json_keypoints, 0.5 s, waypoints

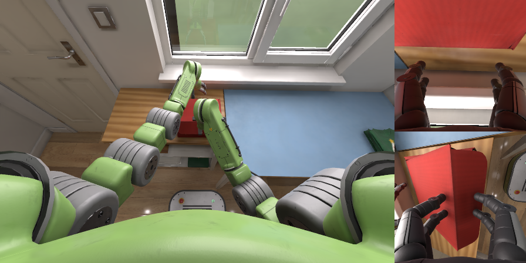R 476 -33 147, 36 0 -93, -93 1 -36, 53, tips 18 -34 146, 18 34 147, -18 34 147, -18 -34 146. L 747 23 101, 41 0 -91, 1 100 0, 126, tips 19 75 146, 18 -74 146, -18 -74 146, -18 74 147. Base. Head 0 62. Camera 98 0 778, 47 0 -88, 0 -100 0
{"right": {"points": [433.6, -32.4, 259.3, 510.2, -33.3, 160.1, 442.5, -32.4, 134.2], "thumb": [18.4, -34.3, 146.1], "index": [18.4, 34.3, 146.9], "middle": [-18.4, 34.0, 146.6], "ring": [-18.4, -34.1, 146.1]}, "left": {"points": [698.1, 23.7, 210.8, 747.7, 96.3, 101.2, 746.2, -49.8, 101.2], "thumb": [18.9, 74.6, 146.1], "index": [18.4, -74.2, 146.4], "middle": [-18.4, -73.8, 146.3], "ring": [-18.4, 74.1, 146.7]}, "base": [0.0, 0.0, 0.000], "head": [0.000, 1.082]}

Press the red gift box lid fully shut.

{"right": {"points": [433.6, -32.4, 259.1, 510.0, -33.3, 159.9, 442.8, -32.4, 134.2], "thumb": [18.4, -34.1, 146.0], "index": [18.4, 34.7, 147.0], "middle": [-18.4, 33.5, 146.8], "ring": [-18.4, -33.9, 146.0]}, "left": {"points": [689.5, 23.3, 190.2, 739.1, 96.9, 81.2, 737.6, -49.2, 79.9], "index": [18.4, -74.5, 146.3], "middle": [-18.4, -73.7, 146.3], "ring": [-18.4, 74.4, 146.1]}, "base": [-0.1, -0.1, 0.000]}
